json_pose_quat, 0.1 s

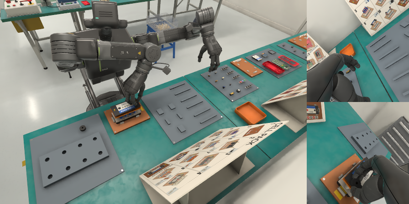R 506 -9 80, 0 0 -100, 33 -94 0, 17, tips 15 31 124, 24 61 125, 7 64 125, -10 43 56, -22 42 51. L 504 388 147, 0 -1 -100, -100 -1 0, 74, tips 15 -2 124, 24 -91 126, 7 -91 125, -10 -40 66, -21 -39 59. Base. Camera 960 -217 639, -55 37 -75, 50 86 5
{"right": {"position": [0.506, -0.009, 0.080], "rotation": [0.001, 0.986, 0.167, -0.001], "gripper": 0.017, "thumb": [0.015, 0.031, 0.124], "index": [0.024, 0.061, 0.125], "middle": [0.007, 0.064, 0.125], "ring": [-0.010, 0.043, 0.056], "little": [-0.022, 0.042, 0.051]}, "left": {"position": [0.504, 0.388, 0.147], "rotation": [0.002, 0.709, -0.705, 0.002], "gripper": 0.074, "thumb": [0.015, -0.002, 0.124], "index": [0.024, -0.091, 0.126], "middle": [0.007, -0.091, 0.125], "ring": [-0.010, -0.040, 0.066], "little": [-0.021, -0.039, 0.059]}, "base": [0.000, 0.000, 0.000]}

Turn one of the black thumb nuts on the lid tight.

{"right": {"position": [0.506, -0.008, 0.081], "rotation": [0.001, 0.990, 0.141, -0.001], "gripper": 0.002, "thumb": [0.022, 0.053, 0.116], "index": [0.022, 0.054, 0.122], "middle": [0.005, 0.052, 0.121], "ring": [-0.011, 0.042, 0.056]}, "left": {"gripper": 0.073, "middle": [0.006, -0.090, 0.125]}}
